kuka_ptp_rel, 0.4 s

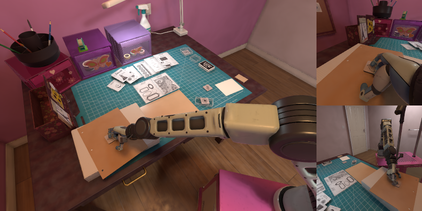R joints -86 38 -2 87 61 6 -12, 302 771 811, -47 39 -79, 63 78 1, 34, tips 13 8 93, 15 72 92, 5 37 62, -8 34 56, -18 33 50. Camera 50 507 1454, 61 14 -78, 23 -97 0

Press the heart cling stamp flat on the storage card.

PTP_REL {A1 -1.98, A2 -0.63, A3 -3.02, A4 -0.39, A5 -0.71, A6 1.77, A7 1.99}
GRIP(34.8)
SET_thumb({thumb_x 0.0, thumb_y -1.8, thumb_z 2.0})
SET_index({index_x -1.5, index_y 0.4, index_z 3.6})
